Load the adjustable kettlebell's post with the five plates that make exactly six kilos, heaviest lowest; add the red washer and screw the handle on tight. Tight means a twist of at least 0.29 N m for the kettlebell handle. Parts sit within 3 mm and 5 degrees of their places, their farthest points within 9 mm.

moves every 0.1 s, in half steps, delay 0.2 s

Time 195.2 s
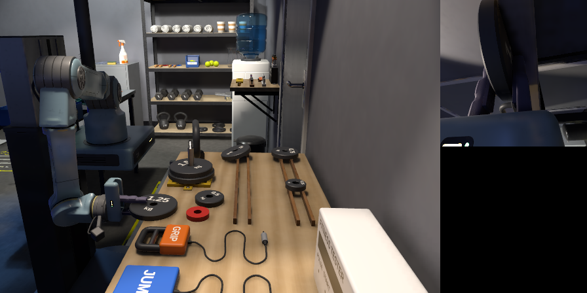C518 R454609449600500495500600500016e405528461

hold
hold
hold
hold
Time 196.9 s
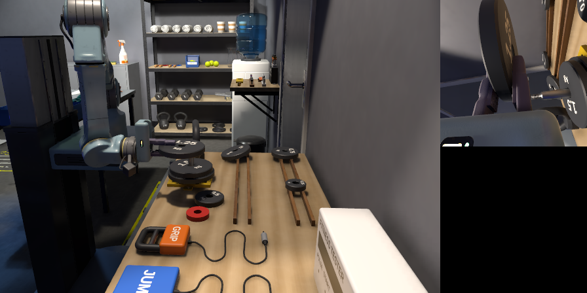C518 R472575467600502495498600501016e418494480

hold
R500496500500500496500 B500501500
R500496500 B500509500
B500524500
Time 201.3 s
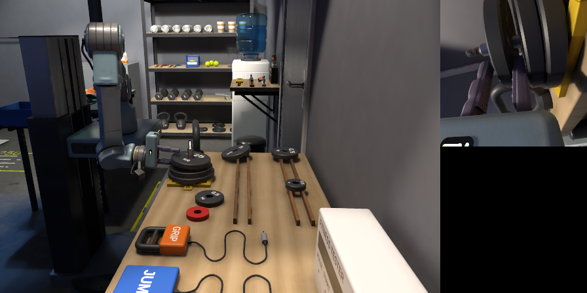C518 R468595499599509494491600500026e420508502

R488446504473482502500
R503450503470478505500
R514452503469478507500
R518450509470478505500
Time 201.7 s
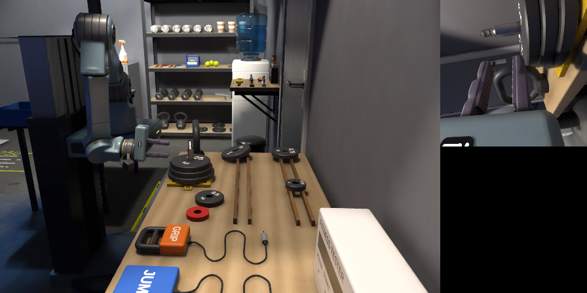C518 R461588500599511502490599487026e414501505

R523454511470478505500
R530458512469478507500
R535464516469478507500
R540470518470478505526
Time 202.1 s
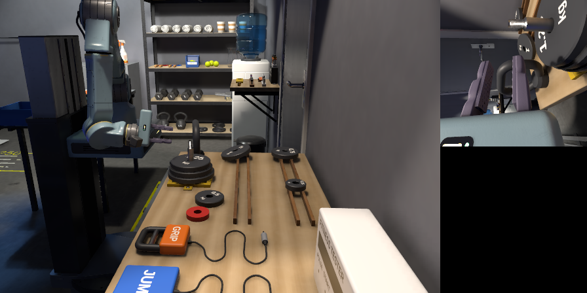C518 R465577501597517515490592463026e417489513

R543478521470478505500
R545486522469478507500
R547492523469478507500e524480531
R550498522470478505500
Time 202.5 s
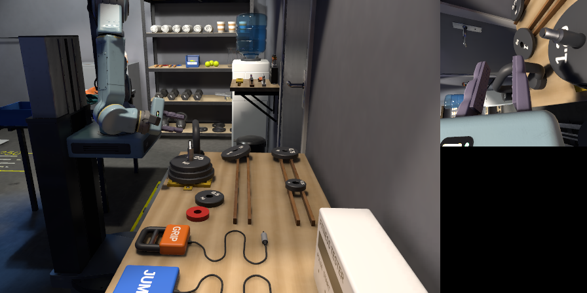C518 R473571505593526526494580441036e422482522

R548504521470480505500
R549508524469480507500
R546510525469478507500
R545514522469478507500
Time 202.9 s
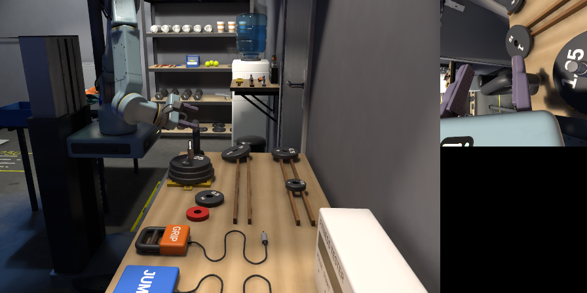C518 R484571510587537533502564423052e429478529

R545516522470478505500
R544518524470478505500
R542522523469478507500
R542524523469480507500
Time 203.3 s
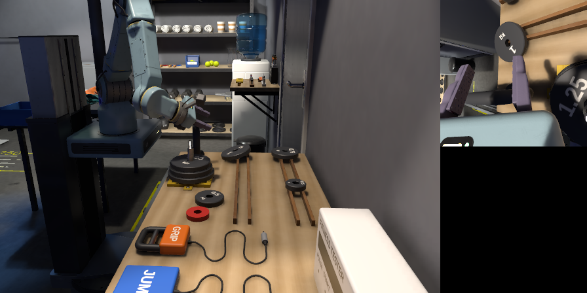C518 R494573516579549537513545412052e436478534

R542524523469480507500
R541524522469478507500
R541526522469478507500
R541526522469478507500
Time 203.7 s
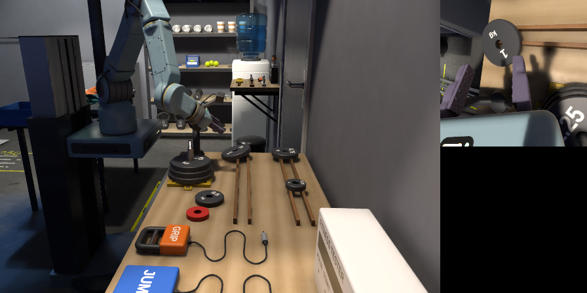C518 R503578521570561536527524407052e444478539

R539528522469478507500
R536530523470478505500
R536532523470480505500
R534532522469480507500
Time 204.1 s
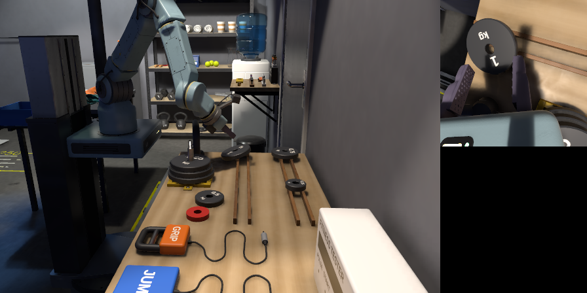C518 R512585526561573531542504409052e452479545

R529526518474482505500
R521520513481486503500
R510512506490494503500
hold
